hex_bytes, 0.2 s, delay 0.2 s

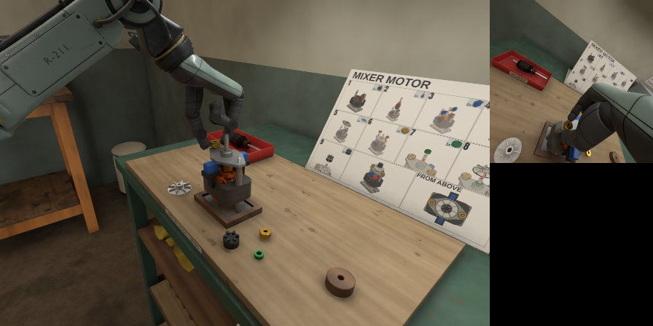R -57 192 507, 0 100 -1, 89 0 45, 11, tips 19 36 149, 21 78 150, 8 54 76, -13 50 68. Camera 350, 1 43 90, 100 -2 0

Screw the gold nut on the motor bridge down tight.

8058058047F7801458E048008008008008008008008078248017FB824
